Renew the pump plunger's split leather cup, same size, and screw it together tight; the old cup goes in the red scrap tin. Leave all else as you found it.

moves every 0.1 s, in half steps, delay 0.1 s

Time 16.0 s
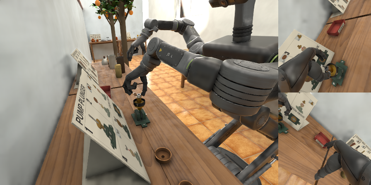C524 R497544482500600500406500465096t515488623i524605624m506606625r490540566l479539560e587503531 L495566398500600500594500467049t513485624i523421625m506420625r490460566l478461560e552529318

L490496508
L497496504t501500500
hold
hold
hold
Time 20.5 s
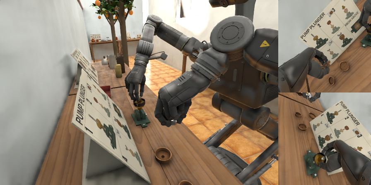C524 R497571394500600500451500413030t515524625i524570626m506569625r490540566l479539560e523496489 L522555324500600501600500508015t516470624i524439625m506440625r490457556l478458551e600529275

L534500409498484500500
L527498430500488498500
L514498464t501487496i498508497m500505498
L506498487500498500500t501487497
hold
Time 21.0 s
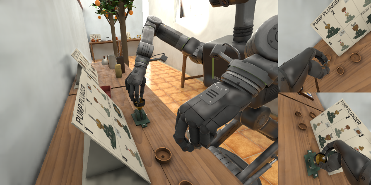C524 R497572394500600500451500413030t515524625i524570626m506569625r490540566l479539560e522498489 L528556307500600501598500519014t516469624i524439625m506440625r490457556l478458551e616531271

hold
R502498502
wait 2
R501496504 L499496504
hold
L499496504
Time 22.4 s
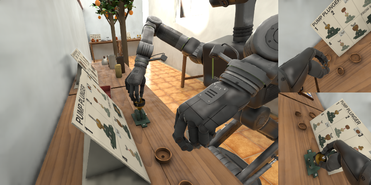C524 R497572395500600500451500413023t515528625i524565626m506567626r490540566l479539560e523498489 L528556307500600501598500518015t515470624i524440625m506441625r490457556l478458551e616531271

Rt500501500i500494500m500494500
Ri500493500m500495500
Rt500503499i499497499m500499499
Rt501511497i499496498m500497498r500501499l500500499
Rt502518495i498494497m500495497r500500497l501500497
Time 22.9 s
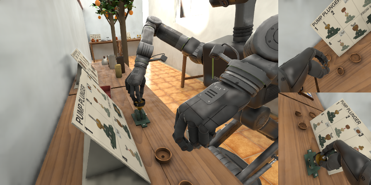C524 R497572395500600500451500413016t515529625i524560626m506561626r490540566l479539560e522498489 L528556307500600501598500518015t515470624i524440625m506441625r490457556l478458551e616531271

Rt502521494i498491497m500493497
R502486500t502519494m500492497r500500497
R502464500r500500497l501500497
R500442500i498489496
R502430500r500500497
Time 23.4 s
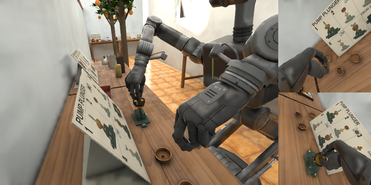C524 R497569395500600500451500413014t515532624i524561626m507561625r490540562l479539556e523497490 L527556307500600501598500518015t515470624i524440625m506441625r490457556l478458551e616531271

R495432515r500500497l500500498
R487440540
R473458572
R465480597r500501498l500501498
R461512605
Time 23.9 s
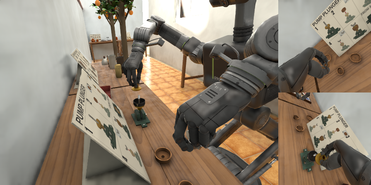C524 R494556403500600500451500413013t515532625i524561626m507561625r490540559l479539553e528496497 L528556307500600501598500518015t515470624i524440625m506441625r490457556l478458551e616531271

R462540601e522570573
R470568580r499501499l500501499
R481592553
R493608527
R500616510r500502499l500501500
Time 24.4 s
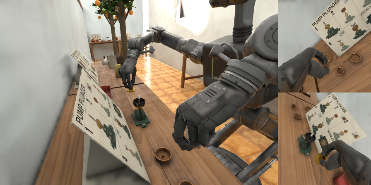C524 R487567421500600500451500413013t515532625i524561626m507561625r490541557l478541551e533511512 L527556307500600501598500518015t515470624i524440625m506441625r490457556l478458551e616531271

R502606502
R502590500
R502564500
R504544501
R502522500
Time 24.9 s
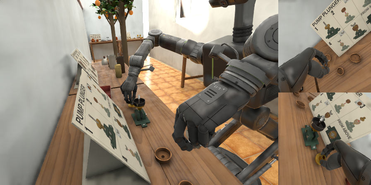C524 R487592423500600500452500413013t515532625i524561626m507561625r490543556l478542551e529516511 L527556307500600501598500518015t515470624i524440625m506441625r490457556l478458551e616531271

hold
hold
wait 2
Lt500487496i499507498m500504499
hold
R502496498
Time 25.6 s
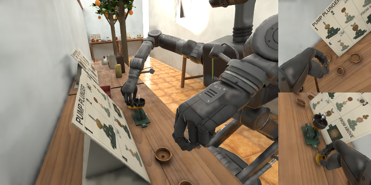C524 R487594423500600500451500413013t515532625i524561626m507561625r490543556l478542551e528517510 L528556307500600501598500518015t515470624i524440625m506440625r490457556l478458551e616531271

hold
hold
hold
R502500500t501513496i499493498m499494497
Rt500504499i500497499m500498499
Rt500499500i500501500m500501500
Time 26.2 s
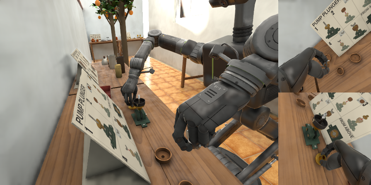C524 R487594422500600500451500413014t515532625i524561626m506561625r490543556l478542551e528517510 L528556307500600501598500518015t515469624i524439625m506440625r490457556l478458551e616531271

Rt500499500
Rt500499500i499502500m500502500
R502494500t500498500i500502500m500503500
R502470500t500495500i500506500m500506500r500499501l500499501e507498507
R500440500t500490500i500511500m500510500r500497503e512492510 Lt502488496m500506497
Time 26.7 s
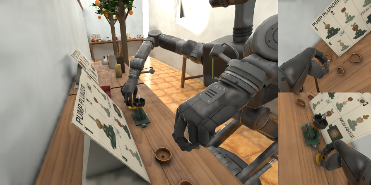C524 R487594422500600500451500413020t515529625i524564626m506564625r490543556l478542551e528517510 L528556307500600501598500518015t515469624i524439625m506440625r490457556l478458551e616531271

R500406500t500486500i500515500m500514500r500498506l501498505e520482514
R502386498t500483500i500516500m500516500r500499504l501499504e521472510
R509378485t500486500i500513500m500514500r500500503e514464498
R516384468i500508499r500500502l501499503
R527410436r500500502
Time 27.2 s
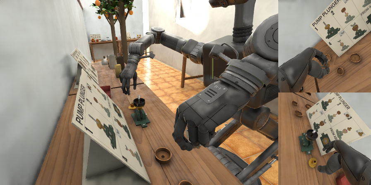C524 R487571421500600500451499413060t515509625i524584626m506584626r490540561l478540556e532512512 L528556307500600501598500518015t515469624i524439625m506440625r490457556l478458551e616531271

R536438409r500500502
R544470390r500500502l500500502
R543492392r500500502
R535516417r500500502e470468426
R521538449
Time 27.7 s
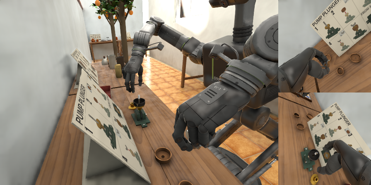C524 R495561399500600501451500413064t515507625i524586625m506586625r490540565l479539559e527497497 L527556307500600501598500518015t515469624i524439625m506440625r490457556l478458551e615531271

R510556479r500500501
R505562495
R502556502
R502544502i500496501m500497500
R502526502t500503500i500494501m500495500
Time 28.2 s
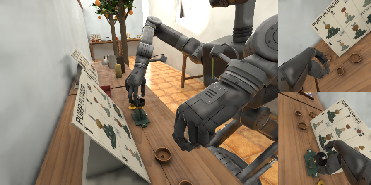C524 R497574394500600500451500413064t515507625i524586625m506586625r490540566l479539559e522498489 L528556307500600501598500518015t515469624i524439625m506440625r490457556l478458551e616531271

R502512502i500495500m500495500
Ri500496500m500495500
Rt500503500i500495500m500495500
Rt500503500i500495500m500495500
Rt500503500i500495500m500495500
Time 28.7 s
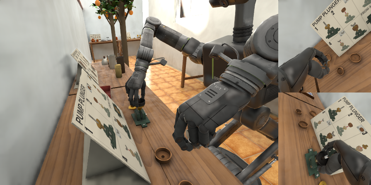C524 R497577394500600500451500413053t515510625i524578626m506579626r490540566l479539559e521499488 L528556307500600501598500518015t515469624i524439625m506440625r490457556l478458551e616531271

Rt500499500i500499500m500499500
Rt500505499i500497499m500497499r500500499
Rt500511499i499494499m500495498r500500497l500501498
R502494502t501515498i499492498m500493498l501500497
R502476502i499493499r500500497l501501497
R502454502t501515499i499491499m500492499r500500497l501501498
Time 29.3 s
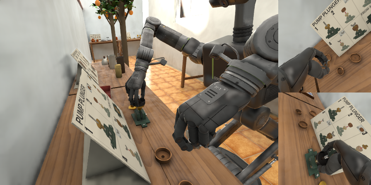C524 R497576394500600500451500413050t515512624i524576625m507577625r490540563l479539557e521499488 L528556307500600501598500518015t515469624i524439625m506440625r490457556l478458551e616531271

R502436502r500500497l500500498
R499430504r500500497l500500498
R485432518500504500500m499492498r500500497l500500498
R467438537500506500500
R447466560500508500500r500501498l500501498 Lt502488497i498508498
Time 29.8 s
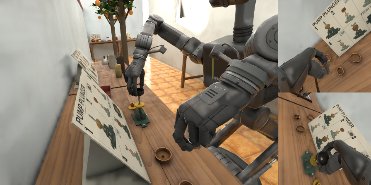C524 R496563395500600500451500413049t515512625i524576626m507576626r490540560l479540554e525495491 L528556307500600501598500518015t515469624i524439625m506440625r490457556l478458551e616531271

R430490577500510500500
R420510588500512500500e507546552
R417512589500514500500t500516498r499501498l500501499e506546546
R419512591500514500500e507542540
R419510589500514500500e507536532
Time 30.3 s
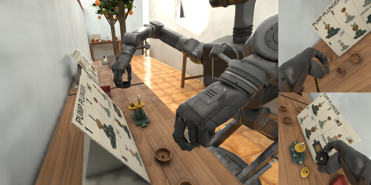C524 R480561412500600500444500417049t515512625i524576626m506576625r490541557l478541552e528503503 L527556307500600501598500518015t516470624i524439626m506441625r490457556l478458551e616531271

R419512589502512500500t501515498r500502499
R417512589502512500500
R418510587500512500500
R420510588500514502500
R420510588500514502500
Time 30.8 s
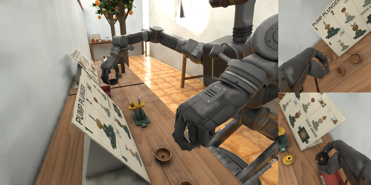C524 R459564435501600500435500424049t515512624i524576625m506576625r490543556l478542551e529510508 L527556307500600501598500518015t516470624i524439626m506441625r490457556l478458551e616531271

R420510588502514502500
R420512588502512500500
R422514584502512500500
R430532577500512500500
R440550565500510502500
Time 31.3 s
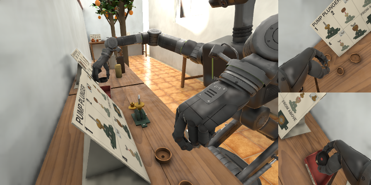C524 R439568456501600500427500432049t515512624i524576625m506576625r490543556l478542551e526515507 L527556307500600501598500518015t516470624i524439626m506441625r490457556l478458551e616531271

R462562542
R482554519
R497532504500502502500
R502512500 Lt500487496i499508497m500504498
hold
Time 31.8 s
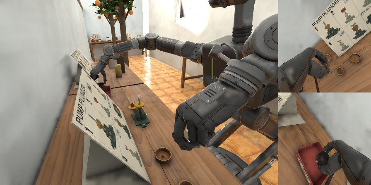C524 R432580463500600500424500435049t515512624i524576625m506576625r490543556l478542551e522521505 L527556307500600501598500518015t516470624i524439626m506441625r490457556l478458551e616531271

hold
hold
R506522503
R511546506e499510504
R511570508e498518502
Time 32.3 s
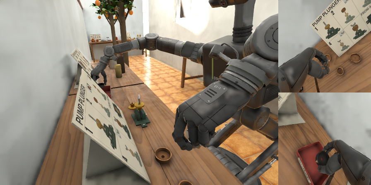C524 R433582464500600500424500435049t515512624i524576625m506576625r490543556l478542551e523522505 L528556307500600501598500518015t515470624i524440625m507440625r490457556l478458551e616531271

R505570505e493518495
R504560501e490514490
R502540500
R502518498
hold
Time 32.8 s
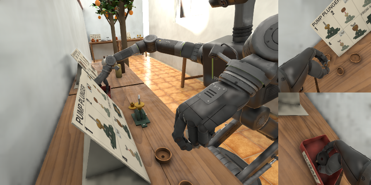C524 R434596465500600500424500435049t515512624i524576625m506576625r490543556l478542551e521525504 L527556307500600501598500518015t515470624i524440625m507440625r490457556l478458551e616531271

hold
hold
R502498500t500512499i499494499m500494498
R502500500t500504500i500498500m500498500
Rt500499500i500501500m500501500
Rt500499500m500502500
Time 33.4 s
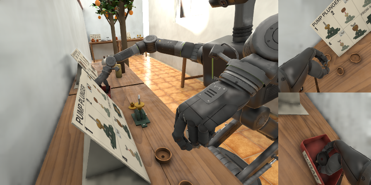C524 R434597465500600500424500435051t515511624i524576626m506576625r490543556l478542551e521525504 L527556307500600501598500518015t515470624i524440625m507440625r490457556l478458551e616531271

Rt500499500i500502500m500502500
R502494500t500498500i500503500m500503500
R502474500t500496500i500507500m500506500r500499501l500499501
R500448500t500498500i500505500m500505500r500499502l500499503 Lt502488497
R502418498t500497500i500507500m500506500r500498506
R505400497t501500500i500504500r500499504
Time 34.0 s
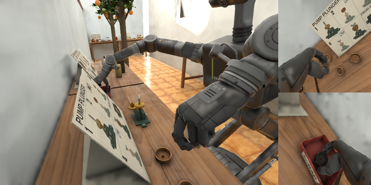C524 R434593465500600500424499435061t515507624i524583626m506583625r490542557l478541552e522524505 L527556307500600501598500518015t515470624i524440625m507440625r490457556l478458551e616531271

R515390496l501498503
R529390497t500501500r500500502l501498503
R552400495l501499503
R572412492r500500502
R591430490r500500502l500500502
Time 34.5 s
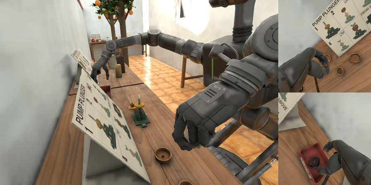C524 R438570464499600500424499435065t515507624i524587626m506586625r490541562l479539557e528514509 L527556307500600501598500518015t516470624i524440625m507441624r490457556l478458551e616531271

R601442489r500500502
R606450488r500500502l500500502
R606452488
R603454490r500499501
R599454489r500499501
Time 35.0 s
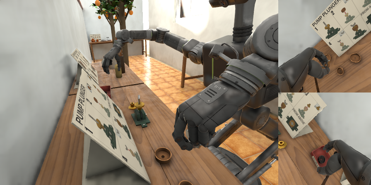C524 R461556461499600500424499435064t515507624i524587626m506586625r490541565l478539559e543514522 L528556307500600501598500518015t516470624i524440625m507441624r490457556l478458551e616531271

R583462490
R562472493502498498500
R535484496
R516492499
hold
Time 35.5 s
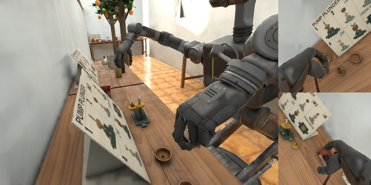C524 R478548459499600500424499434064t515507624i524587626m506586625r490540566l479539560e550520528 L528556307500600501598500518015t516470624i524440625m507441624r490457556l478458551e615531271

hold
R502498500
hold
R502498502500502500500
R503500505498502500500
R505500509498504498500
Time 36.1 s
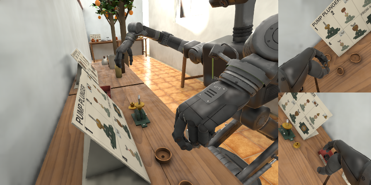C524 R478548460500600501424500435064t515507624i524587626m506586625r490540566l479539560e550520528 L527556307500600501598500518015t516470624i524440625m507441624r490457556l478458551e615531271

R506502511496504497500e507508505
R506504513496506499500e513510508
R507506516494506499500e514518511
R507508516494506497500e510524510
R510508514492506497500e512528510
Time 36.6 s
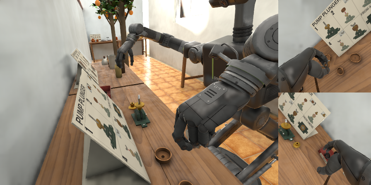C524 R479550463501600497422499438064t515507624i524587626m506586625r490540566l479539560e552523529 L528556307500600501598500518015t516470624i524440625m507441624r490457556l478458551e615531271

R510512512492506497500e509530508
R511514506490506496500e505536505
R510516502491504494500e503540505
R511518494489502494500
R513518486489500494500e494544499 Le500500502
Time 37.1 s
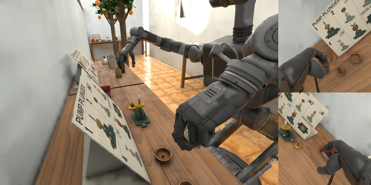C524 R481553464504599490419497441064t515507624i524587626m506586625r490540566l479539560e554531531 L527556307500600501598500518015t516470624i524440625m507441624r490457556l478458551e615531271

R512518476489498494500
R512514464489496496500e481546491 Le502502500
R510510455489492496500e474550485
R512508441490490496500e459558477
R514506431492486497500e453544469
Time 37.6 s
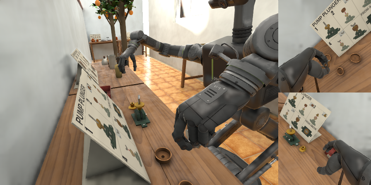C524 R483557457509598480420495440064t515507624i524587626m506586625r490540566l479539560e552541530 L527555307500600501598500518015t516470624i524440625m507441624r490457556l478458551e615531271

R516502430494486497500e455532470
R515496427496484499500e453522467
R519492424498482502500e451514465
R519486424499482504500e452506463
R524484423501482504500e450498461
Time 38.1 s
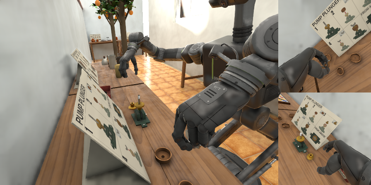C524 R487557440513597479429494430064t515507624i524587626m506586625r490540566l479539560e540549523 L527556307500600501598500518015t516470624i524440625m507441624r490457556l478458551e616531271

R523482427505482505500e450488461
R527482430507482507500e451482457
R525478437508482510500e456476460
R526478442508484510500e460472461
R525482450511486508500e463470465 Lm499503499
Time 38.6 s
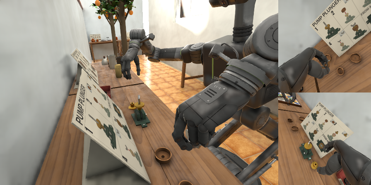C524 R492554423510598486440495420064t515507624i524587626m506586625r490540566l479539560e529546514 L527556307500600501598500518015t516470624i524440625m507441624r490457556l478458551e616530271

R522482455510488510500e469466468
R521484463510488510500e475468471
R520484469508490510500e479470472
R519486475509492508500e482472477
R514490478509494508500e485474481
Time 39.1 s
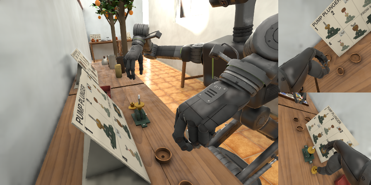C524 R496550414504600495448498414064t515507624i524587626m506586625r490540566l479539560e522538506 L528556307500600501598500518015t516470624i524439625m506440625r490457556l478458551e616530271

R511490484507496505500e489476484
R510492490505496505500e492482486
R507494495e495490491
Re498496498
hold
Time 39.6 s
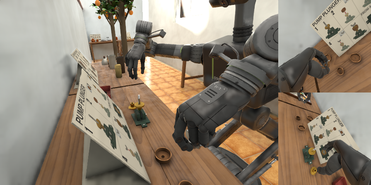C524 R498549411500600500451500413064t515507624i524587626m506586625r490540566l479539560e519533503 L528556307500600501598500518015t516470624i524439625m506440625r490457556l478458551e616531271

hold
hold
R508502479
R512508453
R520516420
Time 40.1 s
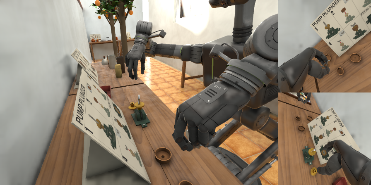C524 R499549409500600500451500413064t515507624i524587626m506586625r490540566l479539560e519533502 L528556307500600501598500518015t516470624i524439625m506440625r490457556l478458551e616531271

R523520403
R526526395 Lt500488497i498509497
R527530393500500502500
R528534395e470500403
R528540395
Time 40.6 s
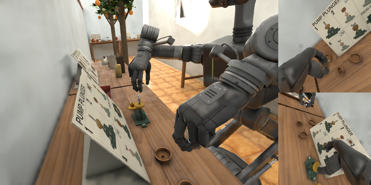C524 R503555385500600500451500413064t515507624i524587626m506586625r490540566l479539560e509534483 L528556307500600501598500518015t515470624i523440625m506440625r490457556l478458551e616531271

R528544399
R527550403
R527554405
R527556405
R527556403e504522405
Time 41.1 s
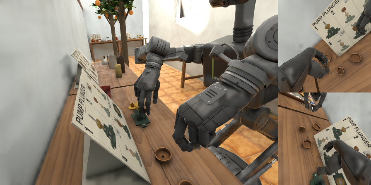C524 R509566364500600501451500413064t515507624i524587626m506586625r490540566l479539560e505537460 L528556307500600501598500518015t515470624i523440625m506440625r490457556l478458551e616531271

R527554405e508520408
R526558409e513524411
R525562417e516532420
R517560440
R512556464
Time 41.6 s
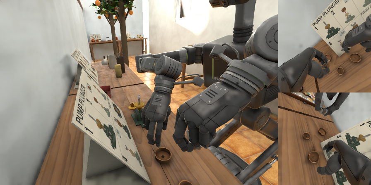C524 R515581339500600501451500413064t515507624i524587626m506586625r490540566l479539560e507542439 L528556307500600501598500518015t515470624i523440625m506440625r490457556l478458551e616531271

R504540487
R503524496
R500510502
hold
hold
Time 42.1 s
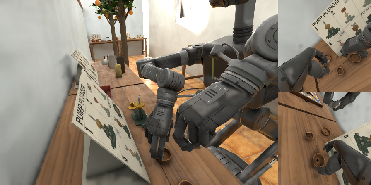C524 R516589336500600500451500413064t515507624i524587626m506586625r490540566l479539560e509548434 L528556307500600501598500518015t515470624i523440625m506440625r490457556l478458551e616531271

Lt502487496
hold
hold
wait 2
R501498504
hold
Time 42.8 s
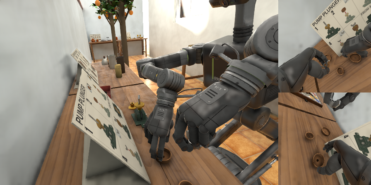C524 R516589336500600500451500413064t515507624i524587626m506586625r490540566l479539560e509548434 L528556307500600501598500518015t515469624i523440625m506440625r490457556l478458551e616531271

hold
hold
R503516505
R505534507
R505544507
R501534504t500502500i500498500m500497500
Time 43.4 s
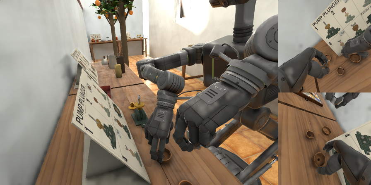C524 R516593337500600500451500413064t515507624i524587626m506586625r490540566l479539560e509550435 L528556307500600501598500518015t515469624i523440625m506440625r490457556l478458551e616531271

R502522502t500505500i500496500m500495500
R500510502
Rt500504500i500496500m500495500
Rt500504500i500495500m500495500
Rt500504500m500495500
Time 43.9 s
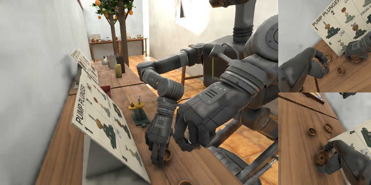C524 R516598337500600500451500413054t515512624i524582626m506580626r490540566l479539560e509553436 L528556307500600501598500518015t515469624i523440625m506440625r490457556l478458551e616531271

Rt500499500i500495500m501500500
Rt500501500i500499500m500499500
Rt500506499i500498499m500497499r500500499l500500499
Rt501513498i499496499m500494498r500500497l501500497
R501494504t501516498i499493499m500493498
R498472512m500493498r500500497
